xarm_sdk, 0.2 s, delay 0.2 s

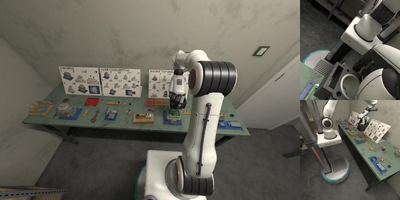R 518 -19 1057, 0 0 -100, -100 1 0, 63, tips 21 9 177, 21 124 178, 9 64 89, -15 61 80, -31 60 72. Base. Head 3 49. Camera 21 161 1634, 65 3 -76, 5 -100 0
arm.set_servo_cartesian([518.5, -19.0, 1056.6, 179.9, 0.0, -90.8])
arm.set_gripper_position(396)
arm.move_thumb(21.3, 9.1, 176.8)
arm.move_index(21.1, 123.5, 178.1)
arm.move_middle(8.9, 64.2, 88.6)
arm.move_ring(-14.8, 60.9, 79.7)
arm.move_little(-31.4, 59.8, 72.4)
base.move(0.0, 0.0, 0.0)
head.move(3.0, 49.4)

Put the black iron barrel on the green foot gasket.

arm.set_servo_cartesian([518.2, -19.1, 1029.7, 180.2, -1.4, -90.8])
arm.set_gripper_position(303)
arm.move_thumb(22.6, 42.6, 173.8)
arm.move_index(23.5, 90.0, 175.0)
arm.move_middle(8.9, 64.2, 88.5)
arm.move_ring(-14.3, 60.7, 79.0)
arm.move_little(-30.7, 59.8, 72.4)
base.move(0.1, 0.0, 0.0)
